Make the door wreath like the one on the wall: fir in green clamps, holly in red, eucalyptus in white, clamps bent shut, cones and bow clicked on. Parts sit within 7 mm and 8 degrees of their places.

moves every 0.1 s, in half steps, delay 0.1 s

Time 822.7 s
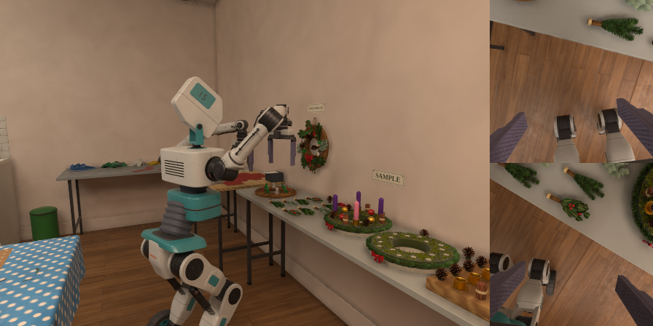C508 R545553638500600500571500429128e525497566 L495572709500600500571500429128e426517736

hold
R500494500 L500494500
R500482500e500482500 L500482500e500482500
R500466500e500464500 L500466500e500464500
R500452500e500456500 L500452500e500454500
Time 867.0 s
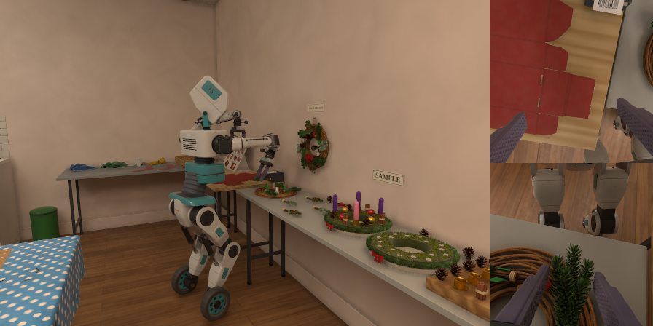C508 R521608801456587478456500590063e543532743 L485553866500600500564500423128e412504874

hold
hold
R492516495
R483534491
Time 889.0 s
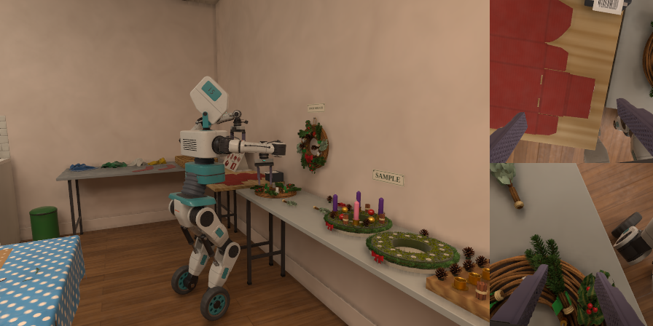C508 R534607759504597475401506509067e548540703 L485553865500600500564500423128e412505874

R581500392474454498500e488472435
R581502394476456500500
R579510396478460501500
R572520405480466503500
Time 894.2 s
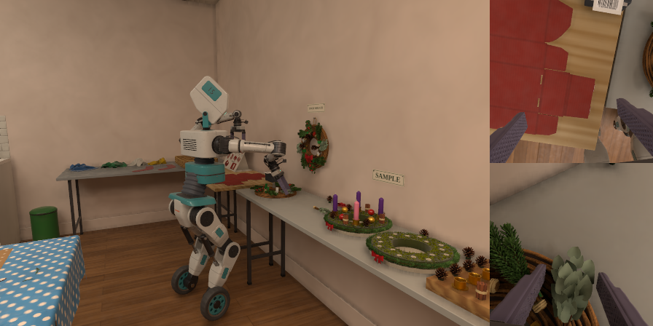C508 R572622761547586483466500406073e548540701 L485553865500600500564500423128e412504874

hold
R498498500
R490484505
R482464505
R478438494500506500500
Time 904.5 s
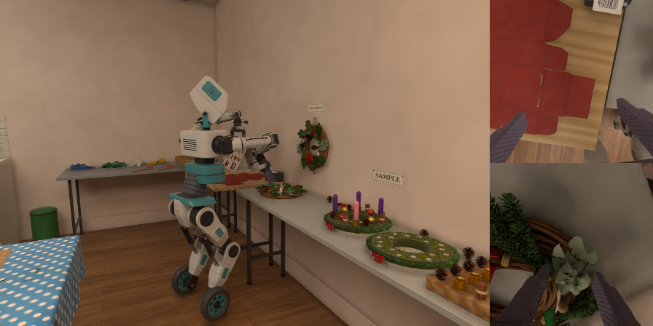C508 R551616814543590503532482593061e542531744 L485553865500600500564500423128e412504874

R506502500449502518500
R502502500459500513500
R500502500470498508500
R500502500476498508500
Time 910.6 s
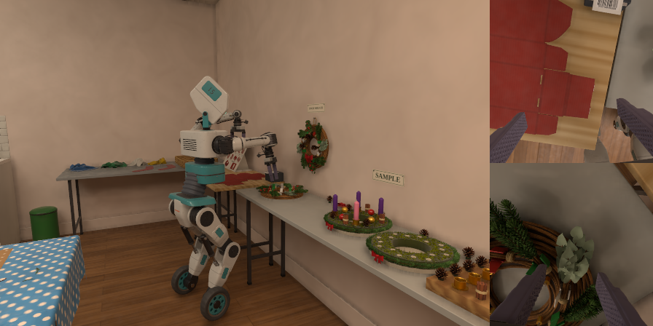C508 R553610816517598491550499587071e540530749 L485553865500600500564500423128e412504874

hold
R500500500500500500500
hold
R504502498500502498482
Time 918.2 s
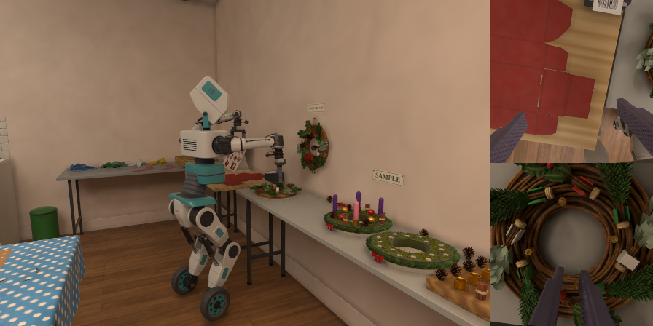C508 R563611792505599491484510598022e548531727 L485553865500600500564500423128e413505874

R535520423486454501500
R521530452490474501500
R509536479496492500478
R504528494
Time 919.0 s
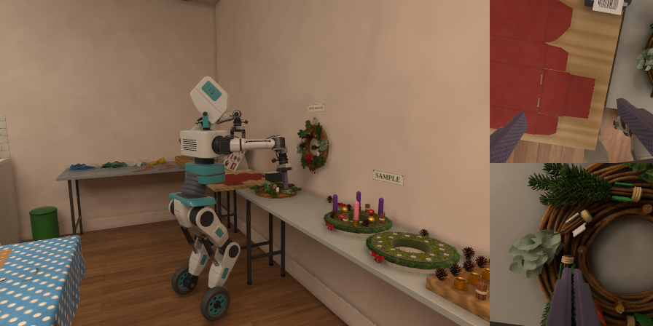C508 R569618777508598484457518589002e549534717 L485553865500600500564500423128e412505874

R498500502504500502500
R498502500527500514500
R498502500558500528500
R498504500575500537500
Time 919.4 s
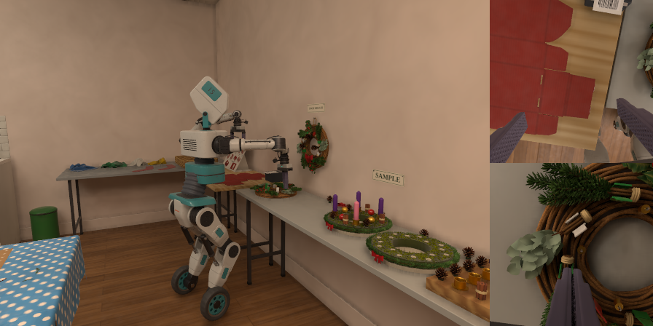C508 R569618777502600497456504590002e549534712 L485553866500600500564500423128e413505874

R498504498575500537500
R500502498550500525500
hold
R500502500502500502500
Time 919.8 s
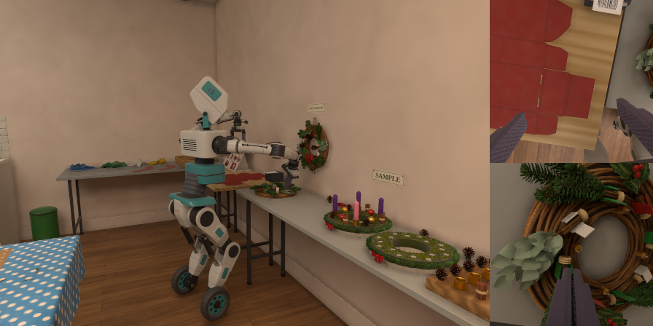C508 R570618777481590539460457581002e545541687 L485553865500600500564500423128e412505874

hold
R500502500502500502512
hold
hold
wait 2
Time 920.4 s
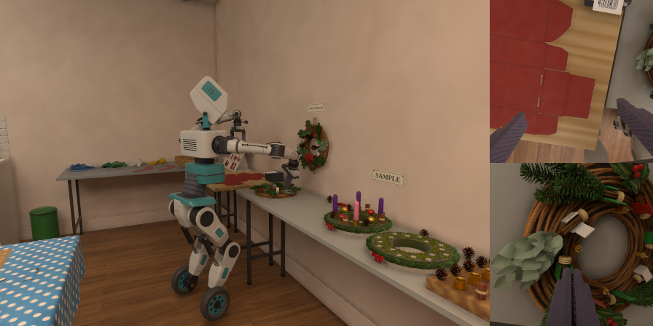C508 R570618777482590539460457581003e545541687 L485553865500600500564500423128e412505874

hold
R500502498
R501488492485500493500
R505472486469500484500e512466529
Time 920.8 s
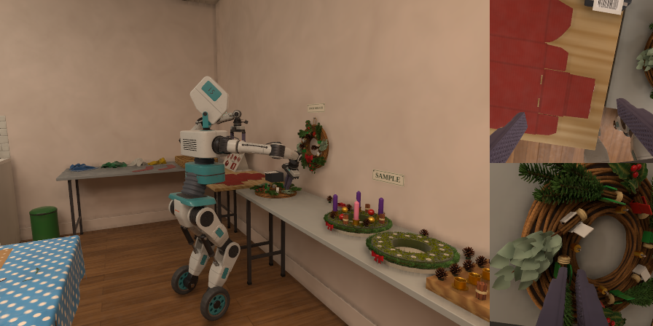C508 R569618777481590540461456581013e545542687 L485553865500600500564500423128e413505874

R504464496459500481500e518458553
R498470506456500479500e519464577
R497488512463500480500e515476577
R495504514473500486500e508484564
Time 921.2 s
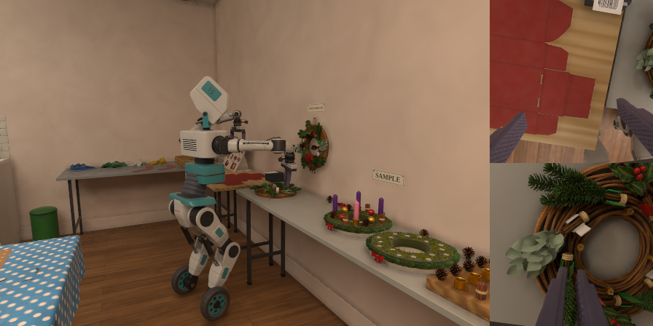C508 R570612776493599514457485589014e548534697 L485553865500600500564500423128e413505874

R497518508483500493500e505498544
R500524500
R502526494
R503530490
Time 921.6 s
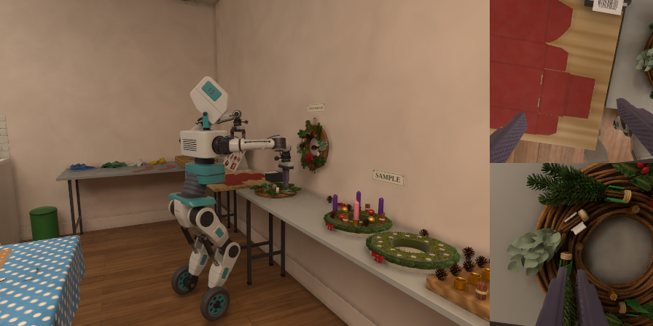C508 R569614778500600500456500590014e549533707 L485553866500600500564500423128e413505874

R505540486
R505552480
R505564480
R503572484
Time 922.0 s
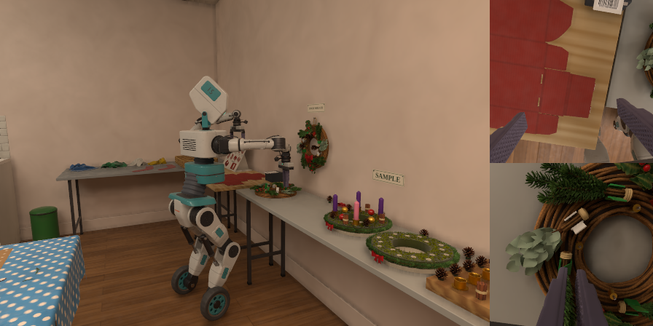C508 R570615778501600501456499590013e549534706 L484553865500600500564500423128e412505874

R498560496
R494540500
R494540500
R494538502
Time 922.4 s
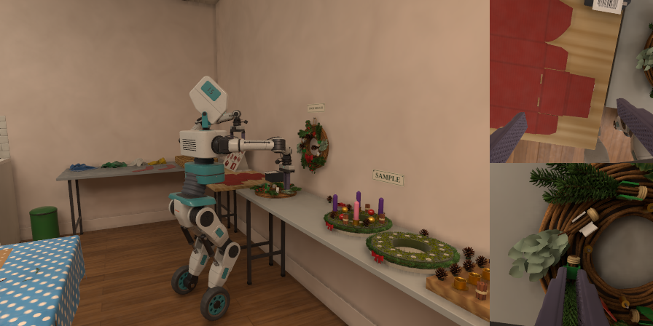C508 R571619776501600500457501590014e549536706 L484553865500600500564500423128e413505874

R494526502
R494508502
R494478506504492498500
R495446514510480493506
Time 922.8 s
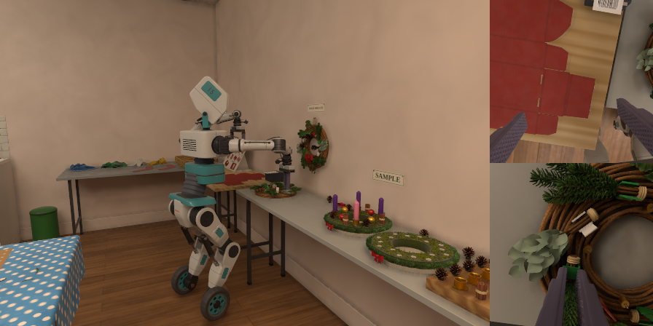C508 R571619776500600499457501590013e549535706 L485553865500600500564500423128e412505874

R504446528517456481500
R507478542524430470509
R507496552524418462500
R507500550519422457510e494500468
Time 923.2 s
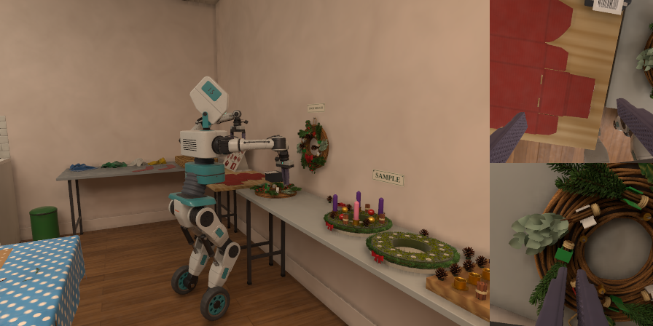C508 R571611782512598513430499571014e548533700 L485553865500600500564500423128e412505874

R507506544514440463500
R508518536508462473500
R510530525505482486500
R511532517504494496476
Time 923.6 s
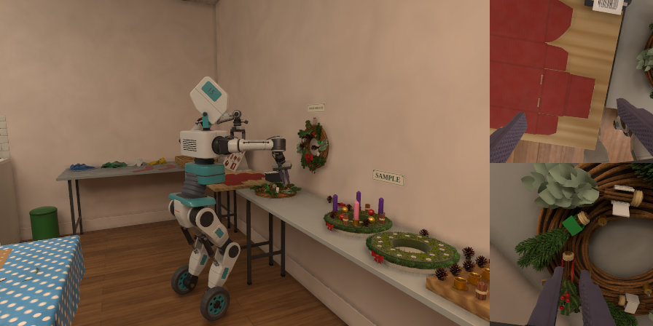C508 R573612791527591532407516534024e548534697 L485553865500600500564500423128e413505874

R509522507
hold
R500502500
hold
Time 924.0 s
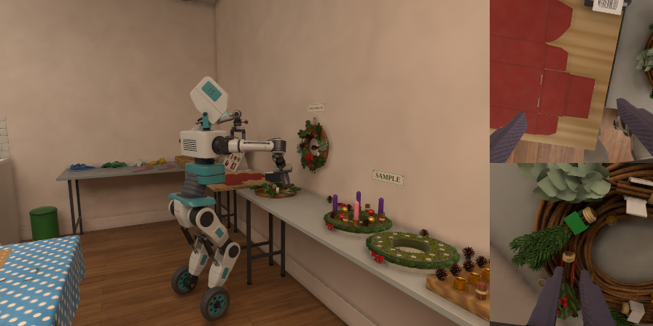C508 R574617793528590534407518531024e548536698 L485553865500600500564500423128e413505874

hold
R502502500500500502500
R502502498505500522500
R504504498513500547500
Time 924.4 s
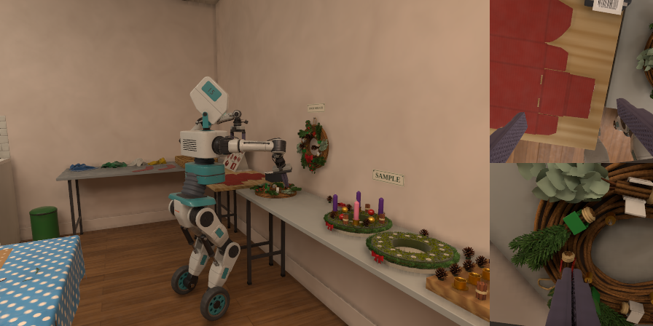C508 R574617793529590534407518531002e548536698 L485553865500600500564500423128e413505874

R504504496518500561500
R504504498520502561500
R504502498513502541500
R502502500505502516500
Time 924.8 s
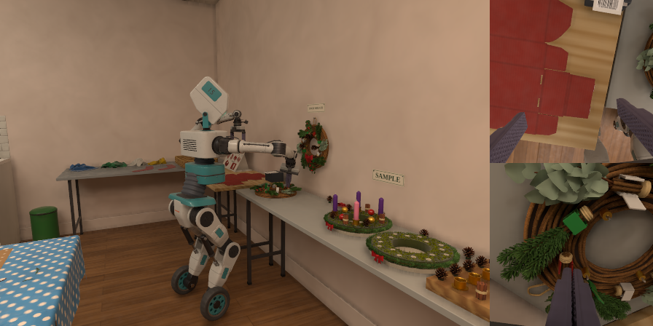C508 R575617793492589546408476531002e547541697 L485553865500600500564500423128e413505874

hold
R500502500
R500502500500500502512
hold
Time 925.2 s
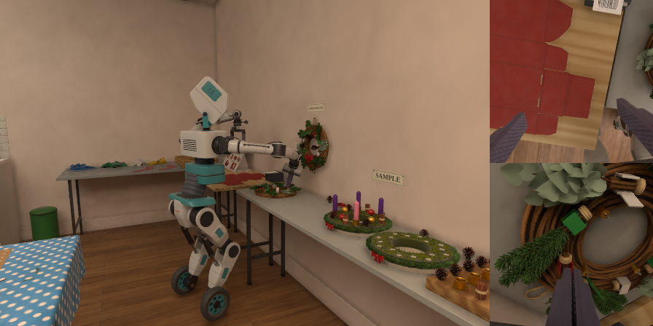C508 R575617793487587547410470531002e547542697 L485553865500600500564500423128e413505874

hold
hold
R498500500500498500500
R502488500485492493500
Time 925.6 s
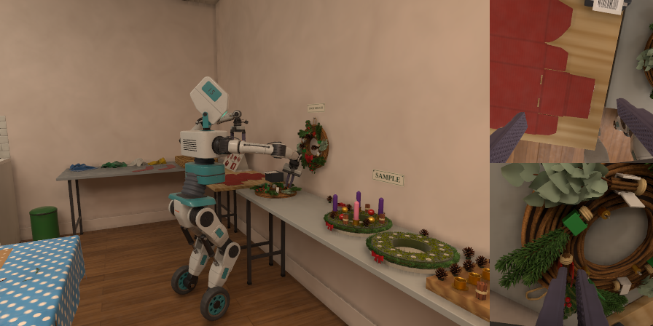C508 R575617793487587547410470531014e547542697 L485553865500600500564500423128e413505874

R506474500465484486500
R502468502451488483500
R494472502447498482500
R490486503455502483500
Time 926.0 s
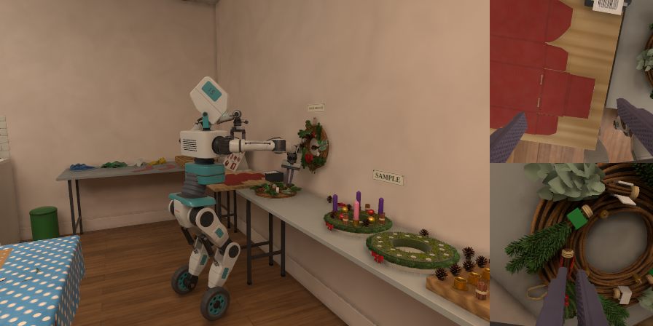C508 R576612793493597522405486529014e549536708 L485553866500600500564500423128e413505874

R488504503465502488500
R492520501480502493500
R498526500
R504528498
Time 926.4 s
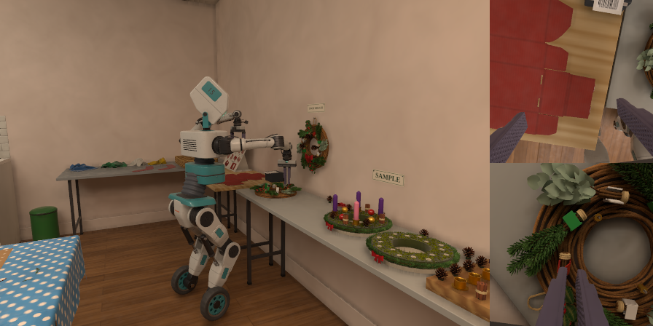C508 R574614794501600500405501532014e548532724 L485553866500600500564500423128e413505874

R510532497
R516544495
R522558493
R518568495
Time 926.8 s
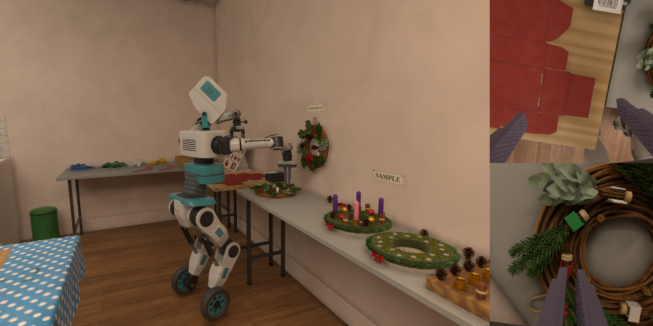C508 R574614793501600500405501532013e548533724 L484553865501600500564500423128e412505874

R502568500
R490546503
R492544501
hold
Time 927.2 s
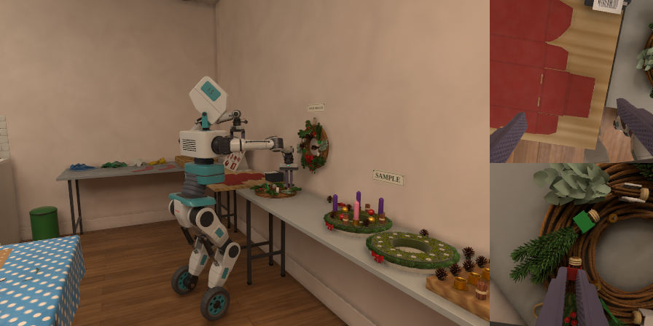C508 R578619792502600500406502533014e548536725 L484553865500600500564500423128e413505874

R490542501
R490528501
R490506503500498504503
R483476511500484500500e500480500
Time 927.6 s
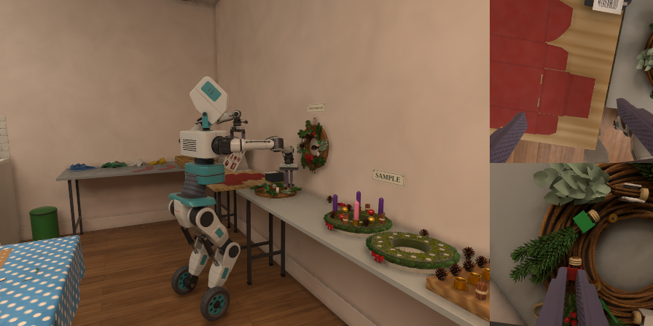C508 R578619793502600500405502533014e548536725 L484553865500600500564500423128e413505874

R476444524500466494508e498462504
R469446544493438484500
R456478563486412477503
R458504563485414479500
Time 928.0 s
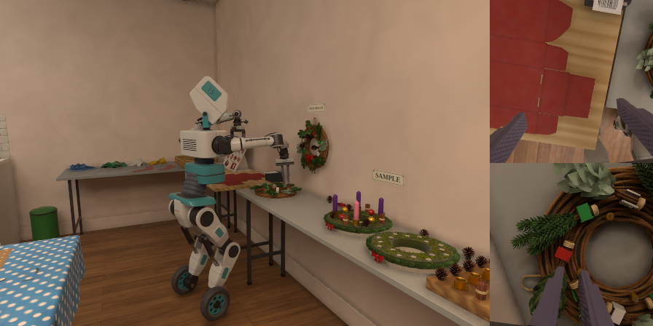C508 R573611798508600498401508507021e547530728 L485553865500600500564500423128e412505874

R471516546485434485500
R488530525491462491500
R503540508498486496476
R506530500
